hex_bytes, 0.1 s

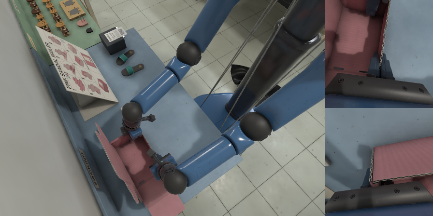R -167 835 255, -18 98 -11, 54 0 -84, 13. L -45 806 148, -30 83 47, 84 0 54, 7. Base. Camera 1657, -3 90 43, 100 3 0

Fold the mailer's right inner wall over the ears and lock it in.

800800800800800800FFF800800800800800800FFF6A7801800
